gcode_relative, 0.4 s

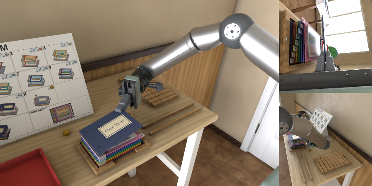R 544 349 90, -49 86 -15, 0 17 98, 2. Camera 51 685 536, 65 -54 -53, -61 -79 6

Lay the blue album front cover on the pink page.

G91 G1 X0.3 Y-0.2 Z-1.9 A-0.1 B0.0 C-1.0 S0.0
